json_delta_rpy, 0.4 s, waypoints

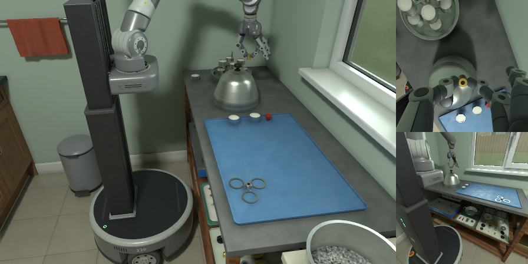R 636 182 1035, 8 15 -99, 88 -48 0, 13, tips 0 -17 175, 30 99 175, 0 19 177, -30 99 175. Base. Camera 178 -1257 1508, 11 84 -54, 99 -14 -2

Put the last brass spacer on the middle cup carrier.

{"arm": {"position": {"x": -0.6, "y": 145.4, "z": 6.7}, "rotation": {"roll": 0.2, "pitch": -0.1, "yaw": 1.8}, "grip": 0.00, "thumb": {"thumb_x": 0.0, "thumb_y": 10.5, "thumb_z": -4.5}, "index": {"index_x": 0.0, "index_y": 0.2, "index_z": -0.1}, "middle": {"middle_x": 0.0, "middle_y": -17.0, "middle_z": -6.7}, "ring": {"ring_x": 0.0, "ring_y": -0.2, "ring_z": 0.1}}}
